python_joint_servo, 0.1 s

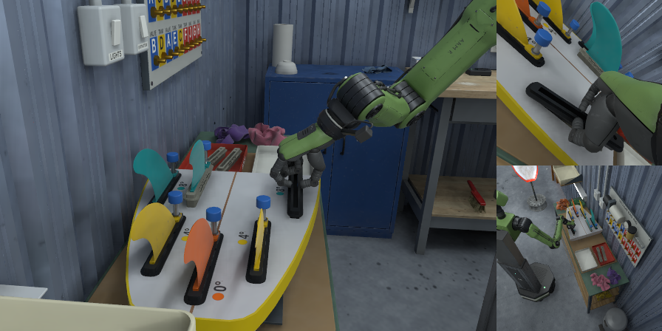R joints 5 35 106 -93 51, 457 -432 121, -11 -12 -99, 62 -78 2, 6, tips 18 32 107, 18 60 108, 7 45 62, -11 43 56. Torso joints 778. Base. Camera 1135 29 485, -70 -61 -36, -66 75 1
arm.servo_j([0.093, 0.614, 1.849, -1.629, 0.886])
arm.gripper.move(0.006)
arm.move_thumb(0.018, 0.032, 0.107)
arm.move_index(0.018, 0.060, 0.108)
arm.move_middle(0.007, 0.045, 0.062)
arm.move_ring(-0.011, 0.043, 0.056)
torso.move(0.778)
base.move(0.000, 0.000, 0.000)

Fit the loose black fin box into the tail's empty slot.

arm.servo_j([0.081, 0.614, 1.842, -1.603, 0.900])
arm.gripper.move(0.000)
arm.move_thumb(0.019, 0.041, 0.102)
arm.move_index(0.020, 0.050, 0.103)
arm.move_middle(0.007, 0.044, 0.063)
base.move(0.000, 0.000, -0.001)
